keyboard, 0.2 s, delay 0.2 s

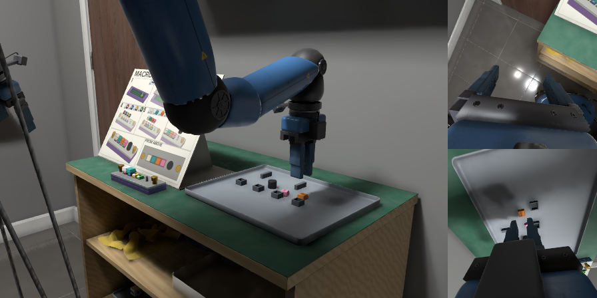R 168 261 806, 0 100 0, -75 0 -66, 21. L -544 181 994, 0 88 47, 87 23 -43, 94. Camera 329, 0 25 97, 100 0 0

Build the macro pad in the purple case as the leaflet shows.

R> f6
